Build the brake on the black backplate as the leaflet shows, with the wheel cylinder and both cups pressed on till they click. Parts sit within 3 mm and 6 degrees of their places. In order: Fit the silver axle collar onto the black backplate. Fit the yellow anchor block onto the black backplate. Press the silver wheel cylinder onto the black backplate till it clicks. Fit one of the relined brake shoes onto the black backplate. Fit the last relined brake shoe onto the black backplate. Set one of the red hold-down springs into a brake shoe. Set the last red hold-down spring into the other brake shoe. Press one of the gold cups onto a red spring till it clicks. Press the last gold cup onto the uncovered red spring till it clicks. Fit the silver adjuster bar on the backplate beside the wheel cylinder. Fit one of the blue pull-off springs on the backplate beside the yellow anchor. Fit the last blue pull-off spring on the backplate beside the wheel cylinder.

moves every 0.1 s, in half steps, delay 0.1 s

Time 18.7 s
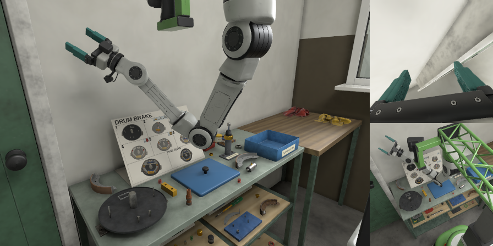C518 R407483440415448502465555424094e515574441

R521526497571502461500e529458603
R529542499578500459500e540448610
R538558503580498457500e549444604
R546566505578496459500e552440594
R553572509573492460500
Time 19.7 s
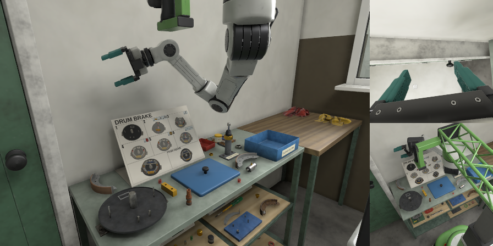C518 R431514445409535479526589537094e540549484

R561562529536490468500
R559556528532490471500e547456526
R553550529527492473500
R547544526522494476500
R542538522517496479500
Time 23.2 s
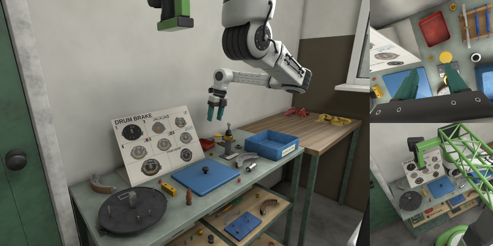C518 R539584518485599505583510555057e612527464

R604548554496510483500e505496495
R601550551496510483500e500498502
R590564544497508487500
R576578536498504491500
R554588525499502494500
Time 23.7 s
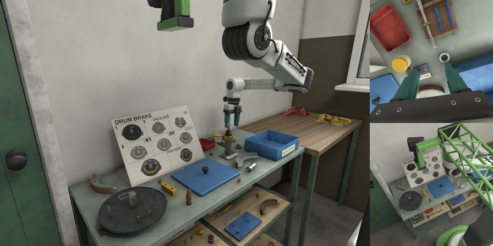C518 R565599531497600501587502549057e613526463

R533588516
R517574508
R509554504502500500500
R504528501
R500510500
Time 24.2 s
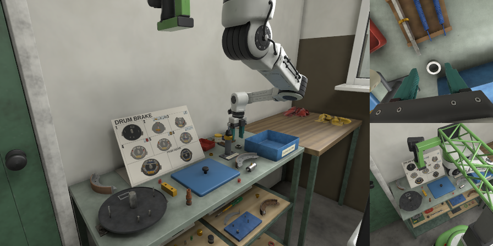C518 R572618534499600501588500548057e609534464

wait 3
R500498500
hold
R500496500
hold
hold
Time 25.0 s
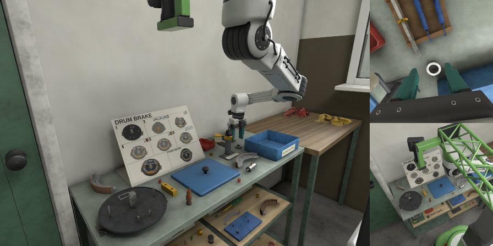C518 R572618535499600502588500548057e609534464

hold
R505514495
R511528488
R513538487
R511540490
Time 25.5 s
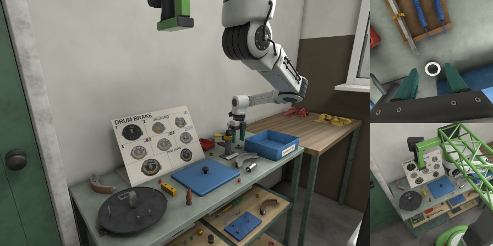C518 R573622533499600501588500548057e609535462

R506536493
R503528497500500500460
R500516500500500500460
R500506500500500500460
hold
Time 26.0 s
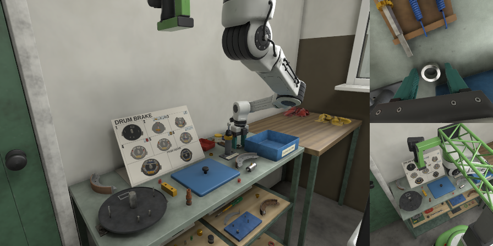C518 R575629532499600501588500548057e607539461

R500500500
R500500500500500500460
R500500500500500500460
R500500500500500500490
R500500500500500500490
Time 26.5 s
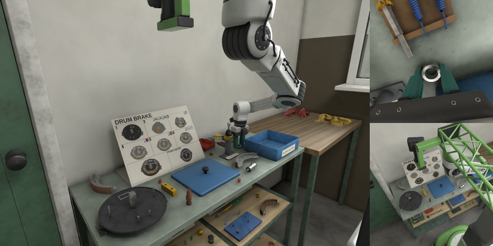C518 R575629532499600501588500548037e607539461

R500500500500500500490
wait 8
R498474500e508494494
R498442500e520480492
R500410498e530464495
R497392495
R480382489500498500500
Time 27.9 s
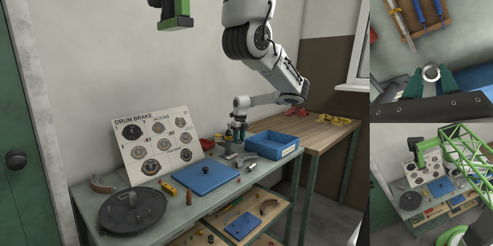C518 R574619532499600502588500548037e610535460

R465380481500496500500
R455380473498492500500
R448386467498486500500
R432408457498480501500e505466514
R414434445498476501500
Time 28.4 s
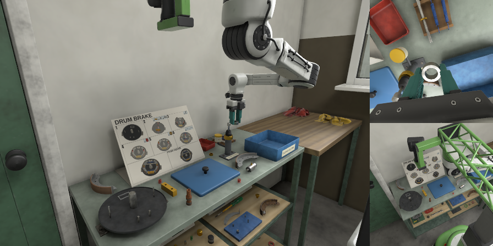C518 R566588527500600502584499554037e617520461

R403466434500472500500
R396490428500468500500
R397506424498468501500e468518531
R397512422498468501500e461522536
R400516419500468500500e454524538
